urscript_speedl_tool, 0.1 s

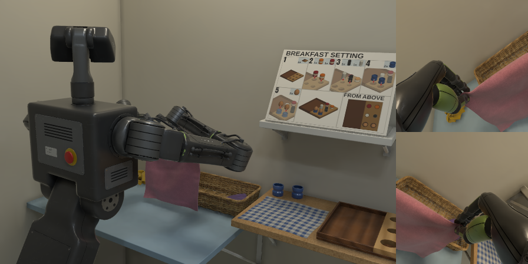R 0 425 1502, 14 96 22, 53 -26 81, 0, tips 14 36 124, 22 51 126, 5 51 127, -13 47 121, -28 49 109. L -190 430 1626, 14 97 22, -54 26 -80, 0, tips 15 -35 123, 22 -50 126, 3 -48 125, -13 -47 122, -27 -49 110. Base. Camera 707, 1 23 97, 100 -2 0

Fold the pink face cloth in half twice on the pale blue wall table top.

speedl(in_tool([0.003, -0.017, 0.074, 0.00, 0.00, 0.00]), a=5) # right
rq_move(255) # right
set_thumb([0.000, 0.000, 0.000]) # right
set_index([0.000, 0.000, 0.000]) # right
set_middle([0.000, 0.000, 0.000]) # right
set_ring([0.000, 0.000, 0.000]) # right
set_little([0.000, 0.000, 0.000]) # right
speedl(in_tool([0.005, 0.016, 0.082, 0.00, 0.00, 0.00]), a=5) # left
rq_move(255) # left
set_thumb([0.000, 0.000, 0.000]) # left
set_index([0.000, 0.000, 0.000]) # left
set_middle([0.000, 0.000, 0.000]) # left
set_ring([0.000, 0.000, 0.000]) # left
set_little([0.000, 0.000, 0.000]) # left
set_base([0.000, 0.000, 0.00])
